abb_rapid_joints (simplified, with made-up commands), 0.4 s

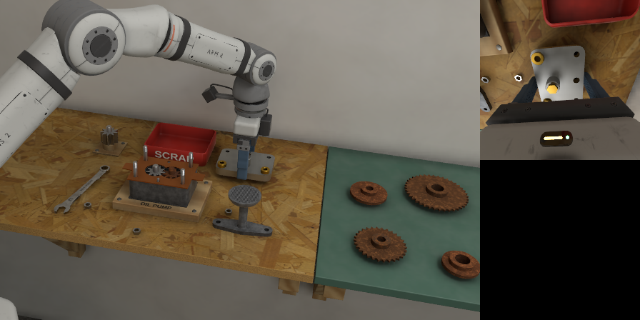R joints 29 47 69 0 65 -129, 643 -324 25, 0 0 -100, 99 17 0, 86. Torso joints 358. Camera -359 -632 685, 81 26 -53, 34 -94 6
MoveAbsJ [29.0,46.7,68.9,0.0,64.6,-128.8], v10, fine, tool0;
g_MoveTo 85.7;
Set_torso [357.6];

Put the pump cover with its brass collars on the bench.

MoveAbsJ [29.1,47.1,69.3,0.0,63.8,-128.8], v20, fine, tool0;
g_MoveTo 75.0;
